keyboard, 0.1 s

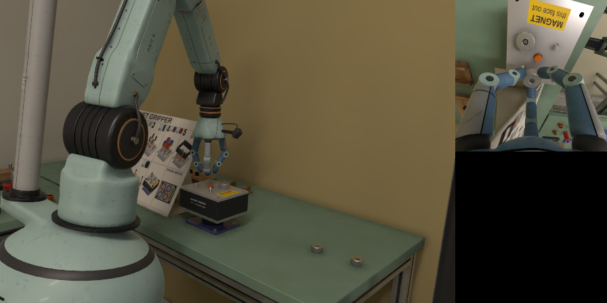R -40 318 1201, 0 100 1, -89 1 -46, 23, tips 0 -18 146, 17 10 146, -18 11 146. Base. Camera 472, 1 22 98, 100 -5 0

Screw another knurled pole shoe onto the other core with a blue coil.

> a7 f3 s6 q7 x15
